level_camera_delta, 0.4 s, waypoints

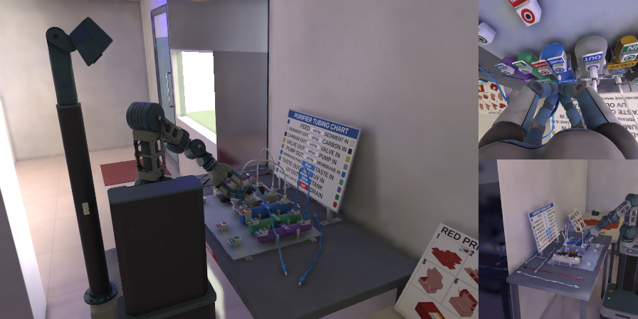R -7 585 1313, 67 74 1, 48 -45 75, 5, tips 0 -10 158, 10 0 159, 0 14 159, -13 0 158. Base. Camera 728, -1 32 95, 100 2 0

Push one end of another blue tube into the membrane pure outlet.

R498510501495500493495t500507496i489500495m500490495r509500496 B500500500
